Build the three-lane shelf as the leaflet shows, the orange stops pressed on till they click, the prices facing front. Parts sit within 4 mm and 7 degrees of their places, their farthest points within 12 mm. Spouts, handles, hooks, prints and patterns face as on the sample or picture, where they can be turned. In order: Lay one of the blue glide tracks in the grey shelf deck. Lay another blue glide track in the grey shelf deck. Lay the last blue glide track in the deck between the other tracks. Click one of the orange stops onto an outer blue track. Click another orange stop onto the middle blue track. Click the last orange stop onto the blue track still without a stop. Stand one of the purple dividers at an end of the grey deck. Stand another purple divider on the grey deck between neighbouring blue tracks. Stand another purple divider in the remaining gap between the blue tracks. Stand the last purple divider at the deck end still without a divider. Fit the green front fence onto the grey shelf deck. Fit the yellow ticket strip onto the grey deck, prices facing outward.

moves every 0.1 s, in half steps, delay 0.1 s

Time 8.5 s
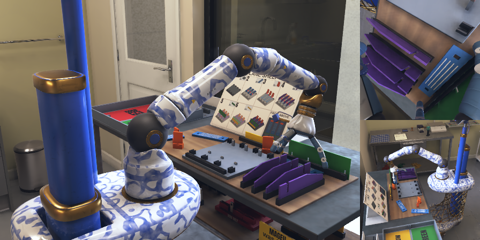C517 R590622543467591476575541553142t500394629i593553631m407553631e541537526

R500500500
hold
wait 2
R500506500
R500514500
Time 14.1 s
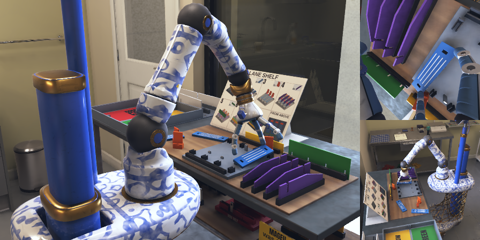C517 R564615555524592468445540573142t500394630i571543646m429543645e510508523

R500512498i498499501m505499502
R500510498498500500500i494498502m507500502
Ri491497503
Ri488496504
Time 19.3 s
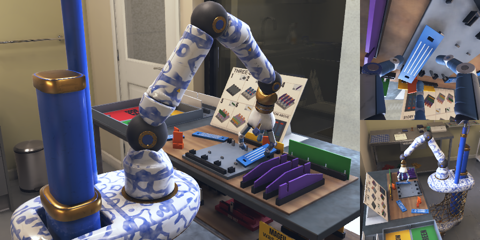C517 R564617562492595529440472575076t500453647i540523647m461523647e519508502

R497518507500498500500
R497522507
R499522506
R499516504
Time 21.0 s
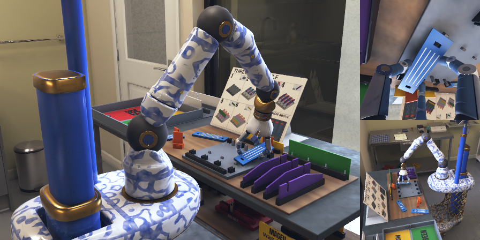C517 R563624564492595529440472575068t500473648i541530647m460530647e522510504

Rt500517490
hold
hold
R500494500
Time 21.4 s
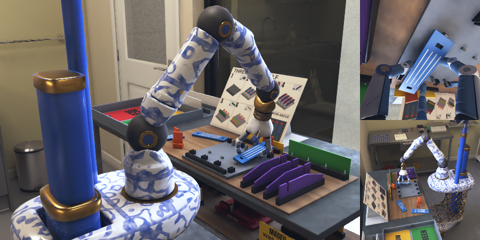C517 R563624564492595529440472575068t500476645i540533646m460532646e522510504

R498488500
R496480501496500499500
R494476501490500497500
R488474502483502496500
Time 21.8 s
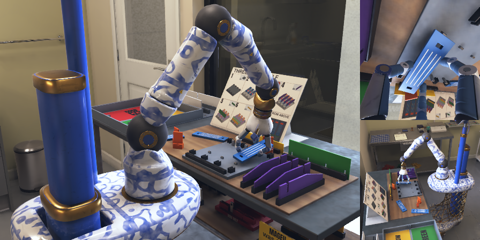C517 R563621564492596528440473575068t500477645i540533646m460532646e520509504

R482476503477502495500
R480482503473500494500
R482492503473502494500
R486502502477502493500
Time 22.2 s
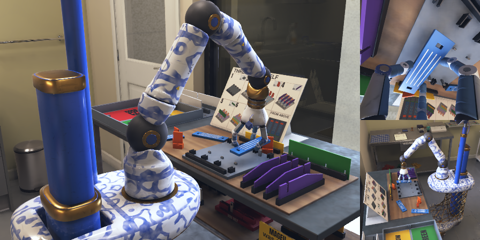C517 R559616564497599510440490579068t500477645i540533646m460532646e513507512

R492510501485500496500
R494514501492500497500
R498514500
R498510500
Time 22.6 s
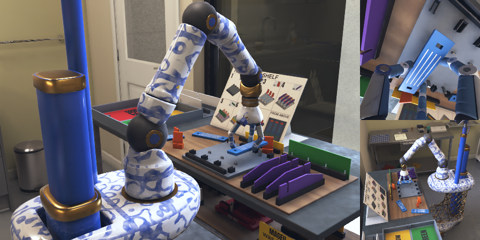C517 R557618563500600500440500580068t500477645i540533646m460532646e513507515

hold
hold
hold
R504500497503500506500
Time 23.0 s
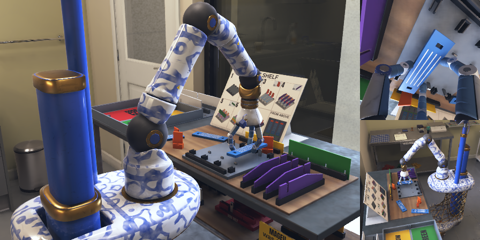C517 R557620563500600500440500580068t500477645i540533646m460532646e513508516

R505502495505500509500
R505506495507500509500
R503508493507498509500
R501510496
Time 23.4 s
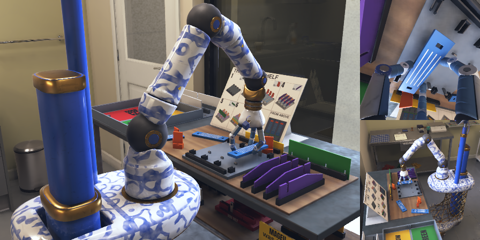C517 R558621563494600504440493580068t500477645i540533646m460532646e516509514

R502514498
R500516500
R500518500
R500520500
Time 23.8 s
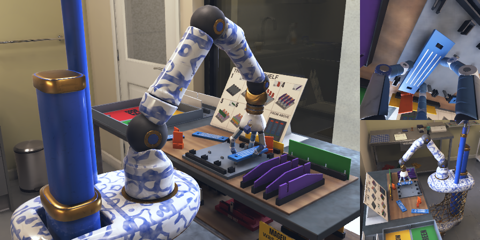C517 R558624562492600505440492579068t500477645i540533646m460532646e519510514

R500522500
R500518500
R500514500
hold
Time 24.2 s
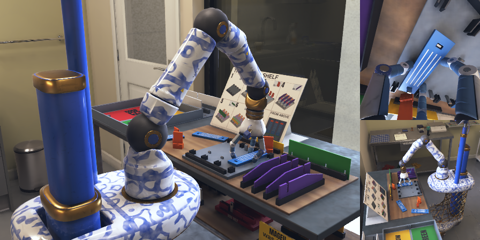C517 R558628562492600505440492579068t500477644i540533646m460533646e521512515

Rt500493504
Rt500491505
R500506500t500491505
Rt500494503i499495500m501496500
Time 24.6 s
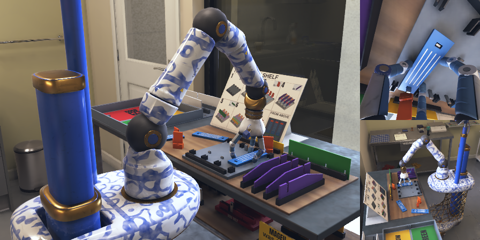C517 R558627563493600505439492579069t500474646i540531647m460530647e520512515

R502508498t500499500i500499500m500499500
Rt500502499i501502500m499502500
R500506500t500500499i502502500m498502500
R498506502t500499499i502501500m497501500
